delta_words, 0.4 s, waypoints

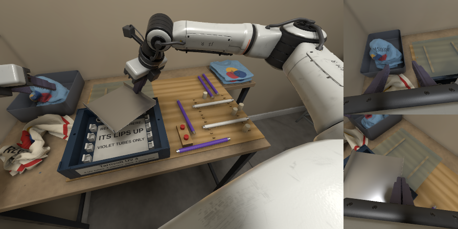R -135 325 439, -42 85 32, 64 3 76, 1. L -469 290 399, -16 71 69, 97 0 23, 70. Base. Head -28 47. Camera 1275, 0 73 68, 100 0 0

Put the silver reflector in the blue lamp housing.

R left 50 down 9 near 38 tipaway 1 ccw 33 close 1 L right 0 E500500
